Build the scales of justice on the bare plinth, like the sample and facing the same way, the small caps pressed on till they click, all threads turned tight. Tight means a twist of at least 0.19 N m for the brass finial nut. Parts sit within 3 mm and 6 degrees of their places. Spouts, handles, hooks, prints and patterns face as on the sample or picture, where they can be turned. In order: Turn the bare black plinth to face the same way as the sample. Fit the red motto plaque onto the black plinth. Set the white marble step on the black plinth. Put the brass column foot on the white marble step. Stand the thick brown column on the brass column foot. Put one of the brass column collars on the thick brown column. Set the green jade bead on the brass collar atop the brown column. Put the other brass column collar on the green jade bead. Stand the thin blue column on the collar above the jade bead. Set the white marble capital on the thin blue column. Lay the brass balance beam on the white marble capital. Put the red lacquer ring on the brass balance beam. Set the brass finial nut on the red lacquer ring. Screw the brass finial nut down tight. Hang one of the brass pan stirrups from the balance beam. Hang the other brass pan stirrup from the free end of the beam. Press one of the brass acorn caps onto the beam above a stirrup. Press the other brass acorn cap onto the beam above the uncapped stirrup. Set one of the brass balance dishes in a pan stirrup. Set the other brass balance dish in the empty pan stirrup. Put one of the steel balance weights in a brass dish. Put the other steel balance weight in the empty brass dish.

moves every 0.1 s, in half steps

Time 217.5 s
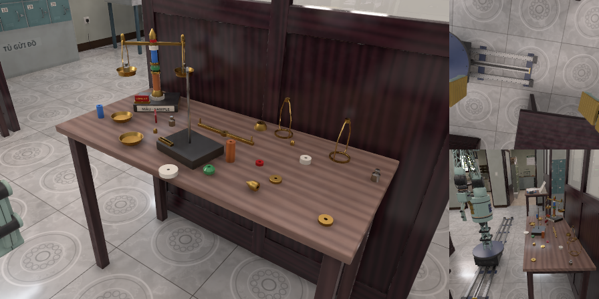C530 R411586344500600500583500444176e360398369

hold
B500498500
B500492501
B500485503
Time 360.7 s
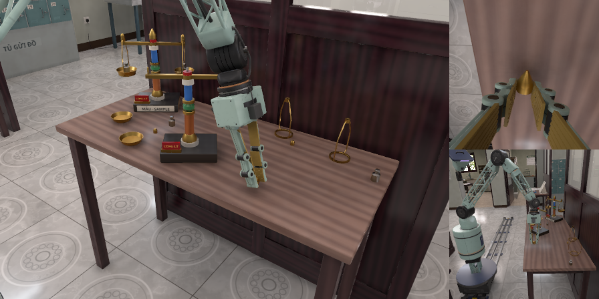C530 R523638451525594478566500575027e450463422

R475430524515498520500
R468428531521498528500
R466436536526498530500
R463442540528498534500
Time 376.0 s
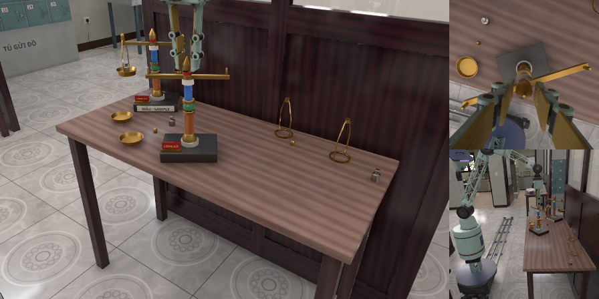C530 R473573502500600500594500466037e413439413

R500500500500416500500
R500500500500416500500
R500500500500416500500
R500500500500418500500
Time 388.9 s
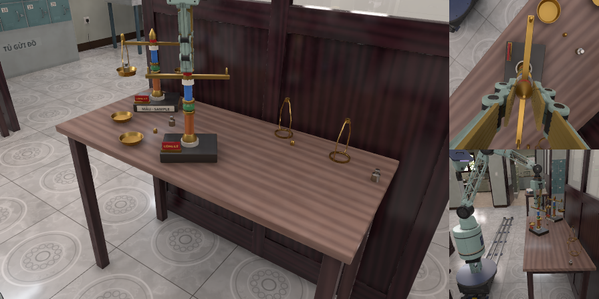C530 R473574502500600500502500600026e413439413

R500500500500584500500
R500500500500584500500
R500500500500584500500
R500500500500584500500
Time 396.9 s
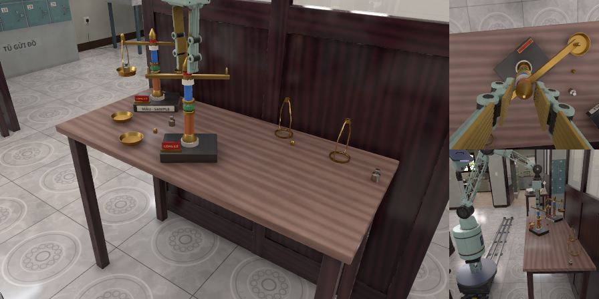C530 R473574502500600500431500573037e413439413

R500500500
hold
R500500500500500500485
R500500500
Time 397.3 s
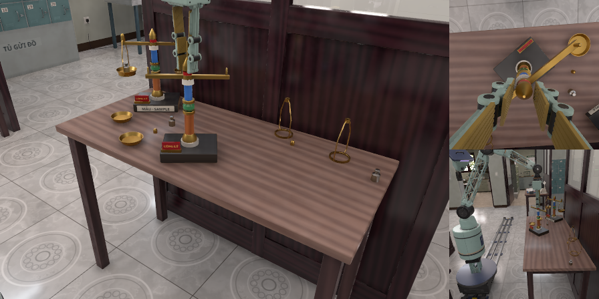C530 R473574502500600500431500573030e413439413

hold
hold
hold
R500500500500502500492
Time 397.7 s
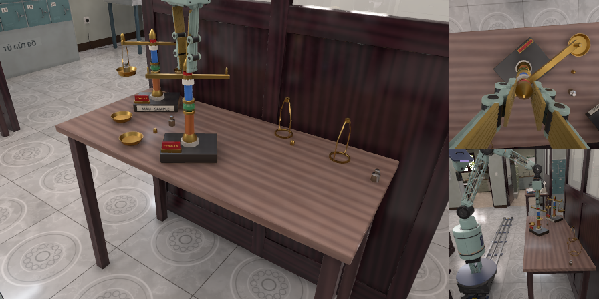C530 R473574502500600500431500573027e413439413

R500500500500506500500
R500500500500534500500
R500500500500566500500
R500502500500582500500
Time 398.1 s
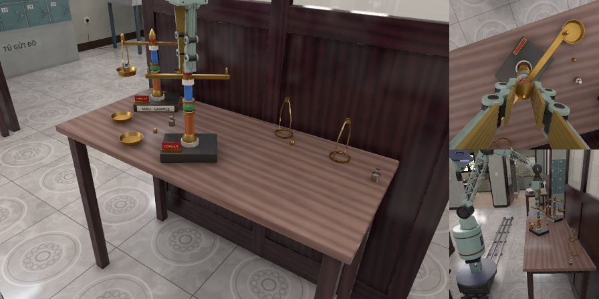C530 R473574502500600500458500591027e413439413

R500502500500584500500
R500502500500584500500
R500502500500584500500
R500502500500584500500
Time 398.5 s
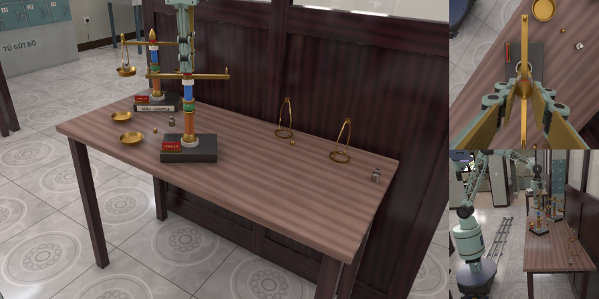C530 R473574502500600500518500598027e413439413

R500502500500582500500
R500502500500582500500
R500502500500584500500
R500502500500584500500
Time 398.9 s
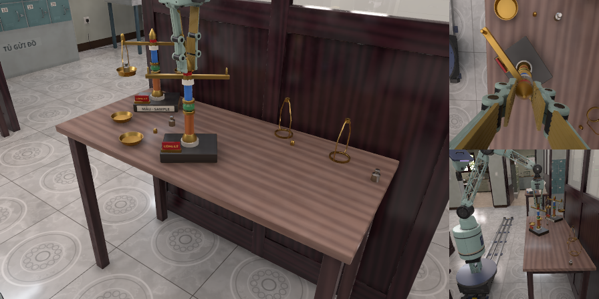C530 R473574502500600500571500570027e413439413

R500502500500584500500
R500502500500584500500
R500502500500584500500
R500502500500584500500
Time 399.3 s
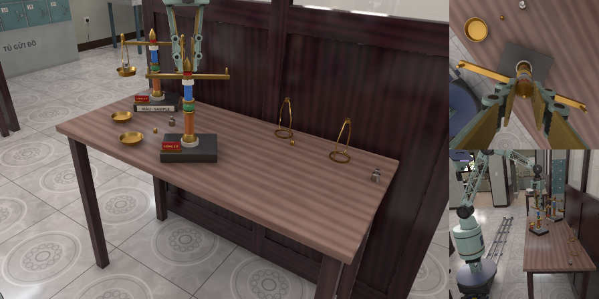C530 R473574502500600500599500516027e413439413

R500502500500584500500
R500502500500584500500
R500502500500582500500
R500502500500584500500
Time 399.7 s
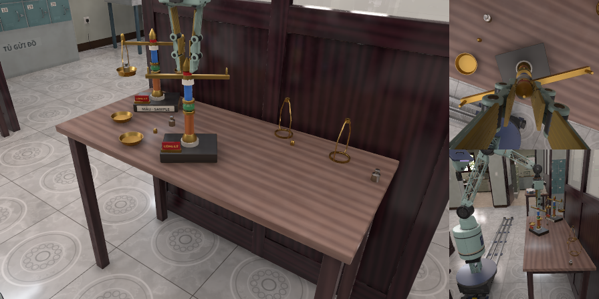C530 R473574502500600500590500457027e413439414

R500502500500584500500
R500502500500584500500
R500502500500584500500
R500502500500584500500
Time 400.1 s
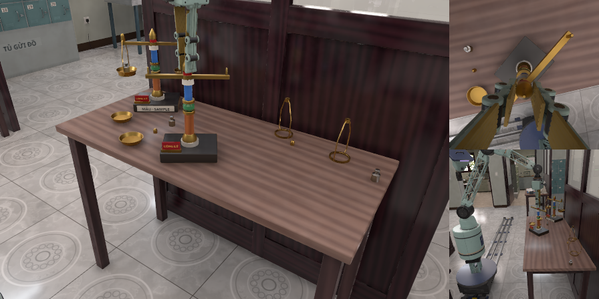C530 R473574502500600500549500413027e413440414

R500502500500584500500
R500502500500584500500
R500502500500584500500
R500502500500584500500
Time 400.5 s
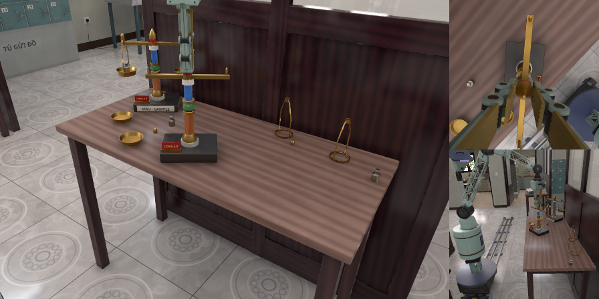C530 R473574502500600500490500401027e413440414

R500502500500584500500
R500502500500584500500
R500502500500584500500
R500502500500584500500
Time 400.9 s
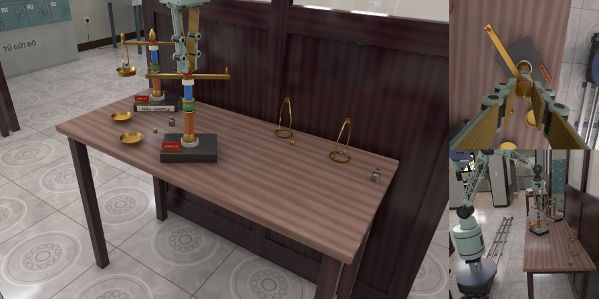C530 R473574502500600500434500425027e414440414

R500502500500584500500
R500502500500584500500
R500502500500584500500
R500502500500584500500
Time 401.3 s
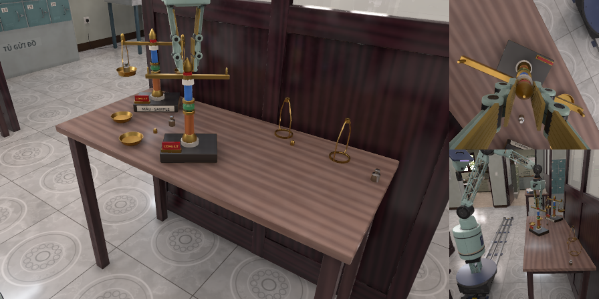C530 R473574502500600500403500477027e413439413

R500502500500584500500
R500502500500584500500
R500502500500578500500
R500502500500550500500
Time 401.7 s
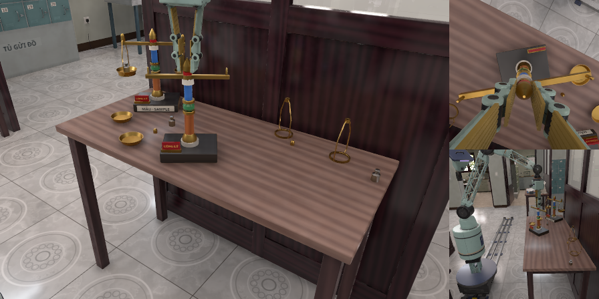C530 R473574502500600500406500533027e413439413

hold
hold
hold
R500502500500500500510
R500502500500500500509
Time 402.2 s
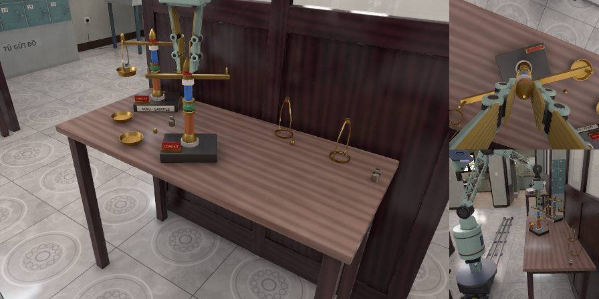C530 R473574502500600500407500537027e413439413

hold
hold
R500500500500498500500
hold
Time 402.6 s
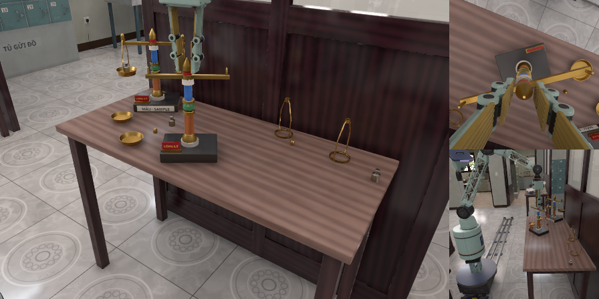C530 R473575502500600500407500536036e413439413

R501500502500480500500
R500500500500448500500
R500500500500424500500
R500500500500418500500
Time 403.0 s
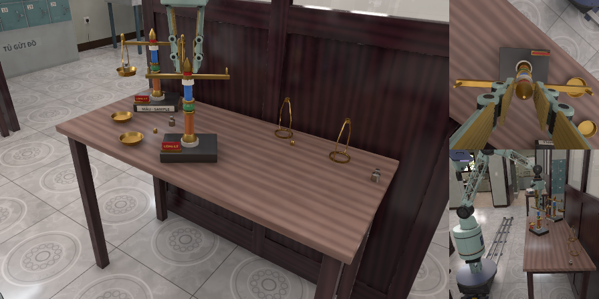C530 R473575502500600500400500498036e414440413

R500500500500416500500
R500500500500416500500
R500500500500416500500
R500500500500416500500
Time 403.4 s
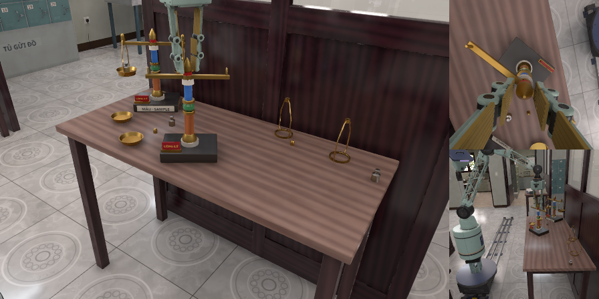C530 R473575502500600500420500440036e414440414

R500500500500416500500
R500500500500416500500
R500500500500416500500
R500500500500416500500
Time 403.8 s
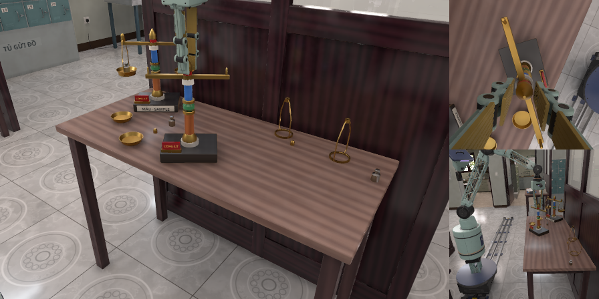C530 R473575502500600500469500405036e414440414

R500500500500418500500
R500500500500418500500
R500500500500416500500
R500500500500416500500
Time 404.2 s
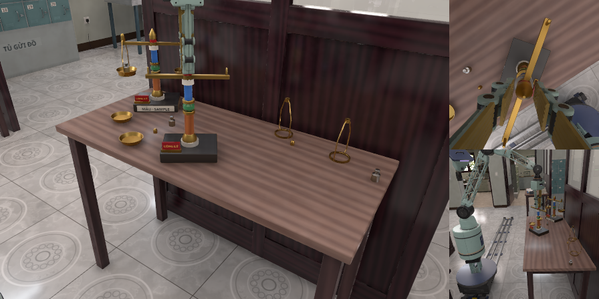C530 R473574502500600500529500404036e414440414

R500500500500416500500
R500500500500416500500
R500500500500416500500
R500500500500416500500
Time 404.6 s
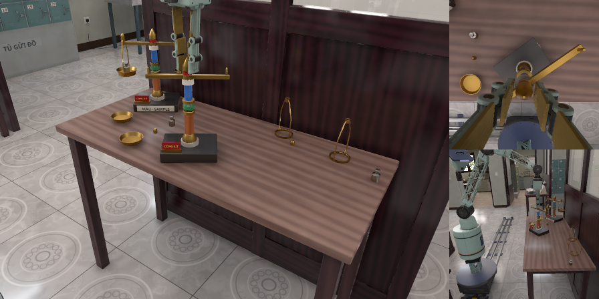C530 R473575502500600500579500439036e414440414

R500500500500418500500
R500500500500416500500
R500500500500416500500
R500500500500416500500
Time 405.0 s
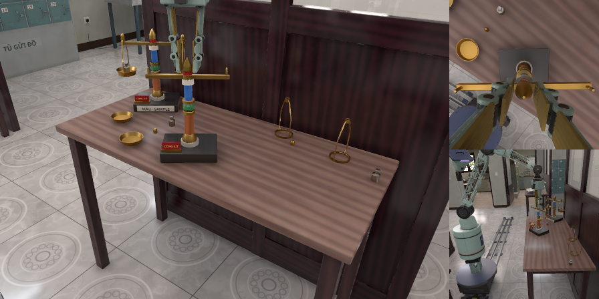C530 R473575502500600500600500496036e414440414

R500500500500416500500
R500500500500416500500
R500500500500416500500
R500500500500418500500
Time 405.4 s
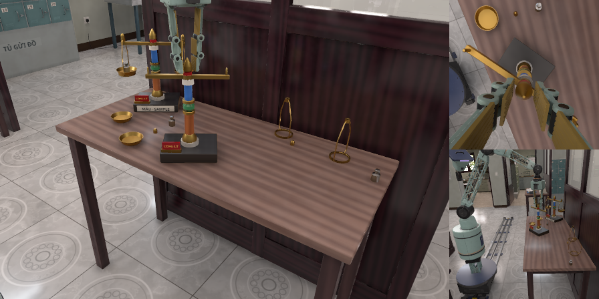C530 R473574502500600500584500554036e413440414

R500500500500418500500
R500500500500416500500
R500500500500416500500
R500500500500416500500
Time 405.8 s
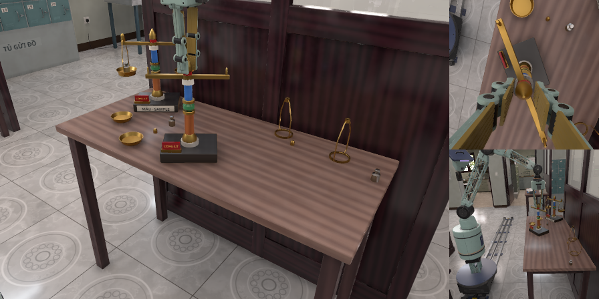C530 R473575502500600500538500593036e413440414

R500500500500416500500
R500500500500416500500
R500500500500436500500
R500500500500468500500
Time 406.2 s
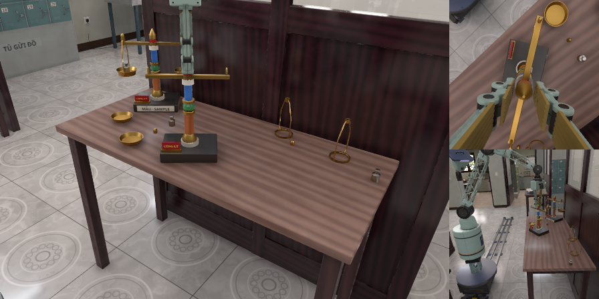C530 R473575502500600500489500599036e413440414

hold
hold
R500500500500500500486
hold
hold
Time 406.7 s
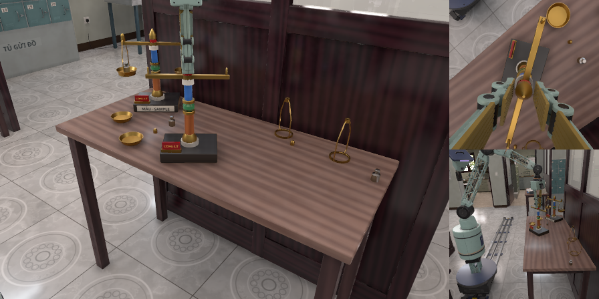C530 R473575502500600500485500599032e413440414

hold
hold
hold
R500500500500506500492
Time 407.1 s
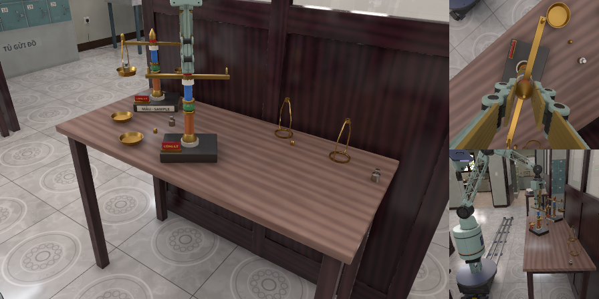C530 R473575502500600500485500599027e413440414

R500500500500534500500
R500500500500564500500
R500500500502580499500
R500500500502582499504
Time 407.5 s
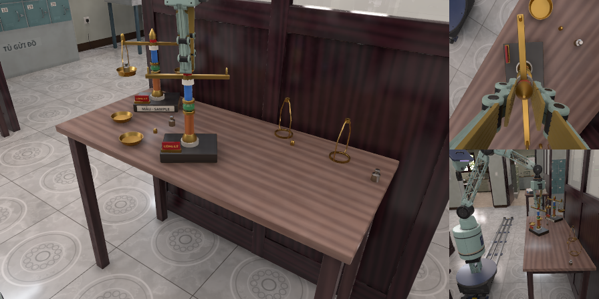C530 R473575502500600500524500597026e413440414

R500500500500582500500
R500500500502582499500
R500500500502582499500
R500500500500582500500
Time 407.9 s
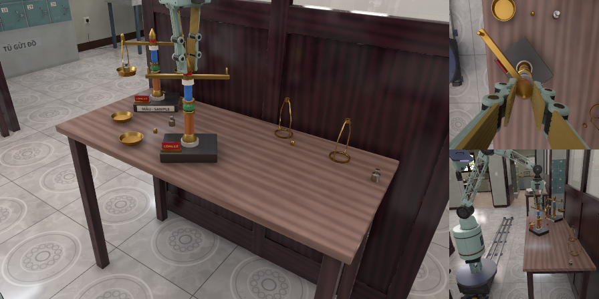C530 R473575502500600500569500572026e414440414

R501500502500584500500
R501500502500584500500
R501500502500582500500
R501500502500582500500
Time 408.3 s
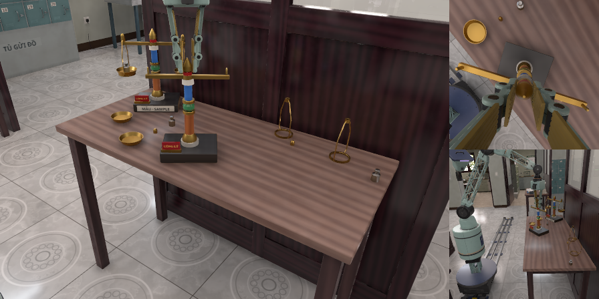C530 R473575502500600500598500520026e414440414

R501500502500584500500
R501500502500584500500
R501500502499582498500
R501500502499582498500
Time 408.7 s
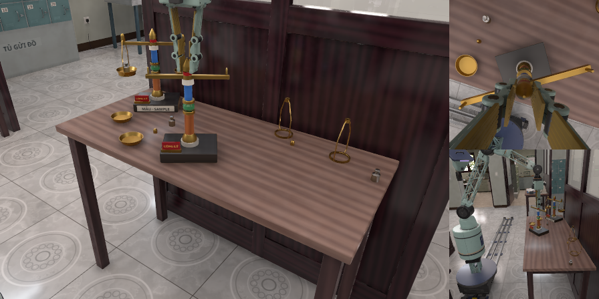C530 R473575502500600500589500455026e414440414

R501500502500584500500
R501500502500584500500
R501500502500584500500
R501500502500584500500
